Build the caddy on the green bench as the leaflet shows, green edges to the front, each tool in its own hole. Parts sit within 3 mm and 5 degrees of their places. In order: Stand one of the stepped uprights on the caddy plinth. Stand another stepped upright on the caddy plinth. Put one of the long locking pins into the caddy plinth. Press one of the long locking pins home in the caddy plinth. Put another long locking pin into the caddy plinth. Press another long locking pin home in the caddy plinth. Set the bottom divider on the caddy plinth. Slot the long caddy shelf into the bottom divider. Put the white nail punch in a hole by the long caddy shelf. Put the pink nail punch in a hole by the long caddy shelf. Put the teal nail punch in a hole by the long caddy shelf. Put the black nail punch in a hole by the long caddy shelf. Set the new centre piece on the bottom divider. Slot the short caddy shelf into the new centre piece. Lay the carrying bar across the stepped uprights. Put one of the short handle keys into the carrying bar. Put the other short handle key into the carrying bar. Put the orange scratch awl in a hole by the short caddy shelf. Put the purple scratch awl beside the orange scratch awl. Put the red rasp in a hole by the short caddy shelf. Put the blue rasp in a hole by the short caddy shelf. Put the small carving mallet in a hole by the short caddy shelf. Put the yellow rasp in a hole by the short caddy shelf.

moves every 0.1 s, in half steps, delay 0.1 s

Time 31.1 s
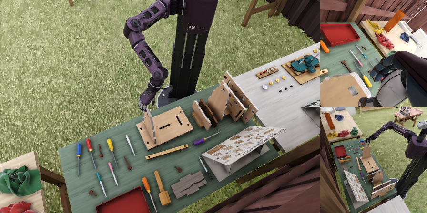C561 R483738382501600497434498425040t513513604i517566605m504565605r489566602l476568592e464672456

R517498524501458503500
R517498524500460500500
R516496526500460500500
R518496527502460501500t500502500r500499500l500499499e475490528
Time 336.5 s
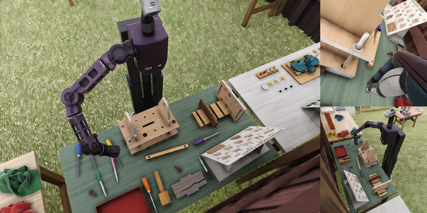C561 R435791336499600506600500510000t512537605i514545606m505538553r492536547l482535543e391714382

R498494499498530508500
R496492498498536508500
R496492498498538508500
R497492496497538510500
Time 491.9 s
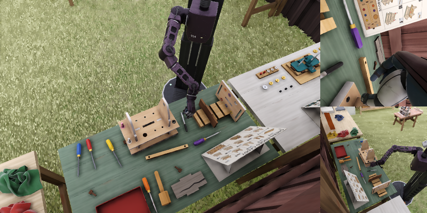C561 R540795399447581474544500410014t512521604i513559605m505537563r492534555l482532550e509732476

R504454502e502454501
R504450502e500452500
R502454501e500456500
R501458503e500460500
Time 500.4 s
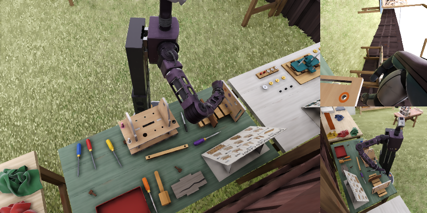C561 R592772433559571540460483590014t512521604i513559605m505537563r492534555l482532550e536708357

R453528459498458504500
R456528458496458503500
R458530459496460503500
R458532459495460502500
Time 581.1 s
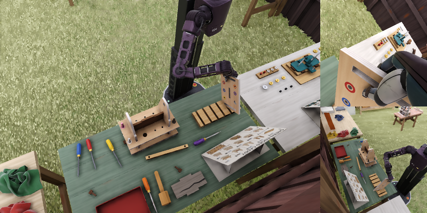C561 R612771450502600494579502561006t514528604i517548606m502545605r490542603l477542592e533744446

R521484457528502512500e535452457
R521490463523502512500e533456465
R519496467521500511500m500492496e533460470
R518500469521500511500e534460472
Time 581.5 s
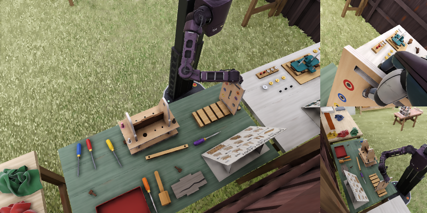C561 R616768441493599515580496560006t513528604i517547605m505545606r490543603l477542592e540735439

R515500470521500511500e538458474
R515500470521500511500e541454476
R517500470520500510500e545450478
R515504474518500509500e546452480
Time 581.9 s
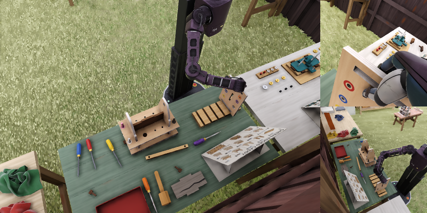C561 R618769435486595529580493560006t513528604i517547605m504545606r490542603l477542592e549726434

R513504479514500507500e540458487
R506506487e527472491
R502506496e511486496
R499510502e503494499
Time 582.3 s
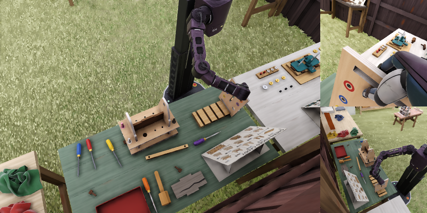C561 R620770432483591537580491559006t513528604i517547605m504545606r490542603l477542592e555720432

R498510504e503498499
R502508501e502502501
hold
R501502503
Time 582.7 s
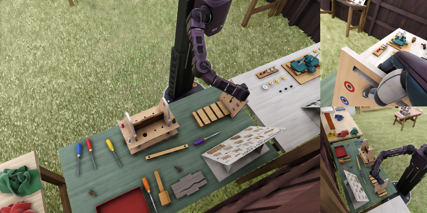C561 R620771432483591537580491559006t513528604i517547605m504545606r490542602l477542592e555720432

hold
hold
R502498501
hold
hold
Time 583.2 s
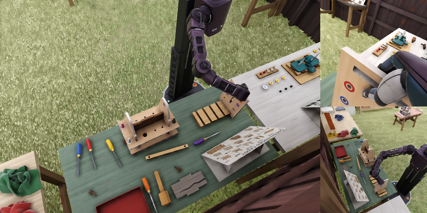C561 R620771431483591537580491559006t513528604i517547605m504545606r490542602l477542592e555720432

hold
hold
R501498503
Rt499535481m500493496r500493496
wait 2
Rt500529487i499481491m500494497r502495498
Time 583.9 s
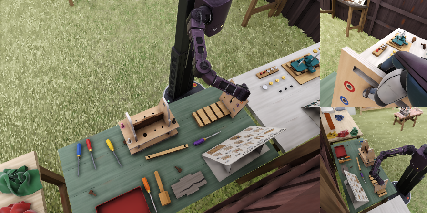C561 R620771431483591537580491559006t513528604i518547606m504545605r489542602l477542592e555720432

Rt499512496i500493497m500498499r501498499
Rt500499500i499501500m500501500r500501500l500501500
Rt500498500i499503500m500503500r500503500l500503500
Rt500496500i499505500m500505500r500504500l500504500
Rt499487499i500515499m500515500r500517500l500520500
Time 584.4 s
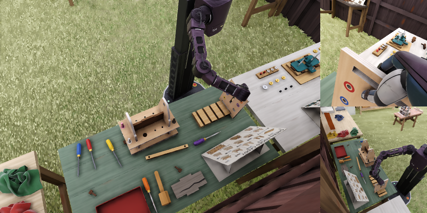C561 R620771431483591537580491559015t513524605i517552606m504550605r489546602l477546592e555720432

Rt499486499i500516499m500517500r500521500l499520500
Rt500491500i501511500r500516500l500514500
Rt500497500r501508500l501509499
hold
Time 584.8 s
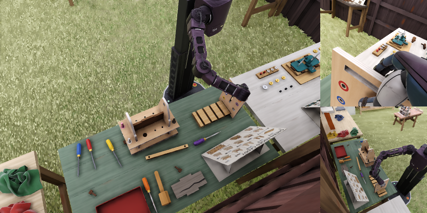C561 R620771431483591537580491559040t513512604i517566605m504565605r489565602l476564592e555720432

hold
hold
hold
R498486504
R498470504e493472492
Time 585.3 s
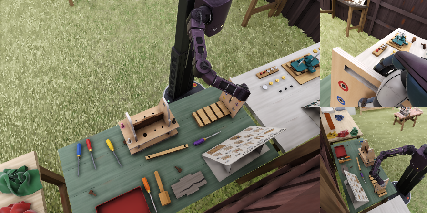C561 R620771431483591537580491559040t513512604i518566605m504565605r490566602l477568592e555719432

R499450502e490454488
R501436503e491442487
R501440503e492444489
R501450503e497456492
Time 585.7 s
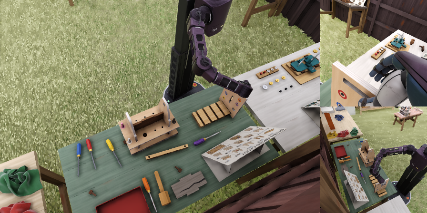C561 R620760431483592537580491559040t513512604i518566605m504565605r490566602l477568592e554709429

R499470502e497472496
hold
hold
hold
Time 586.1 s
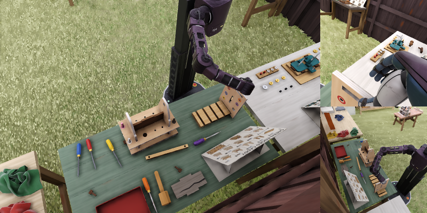C561 R620756431483591537580491559040t513512604i518566605m504565605r490566602l477568592e553706429

hold
hold
R499498506
hold
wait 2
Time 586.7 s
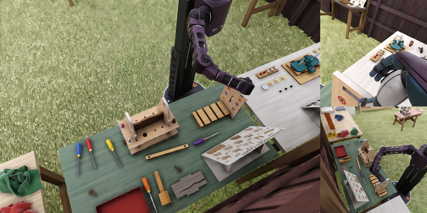C561 R620756431483591537580491559040t513512604i518566605m504565605r490566602l477568592e553706429

R502498505
Re503476499
Re508462497
Re513450497
hold
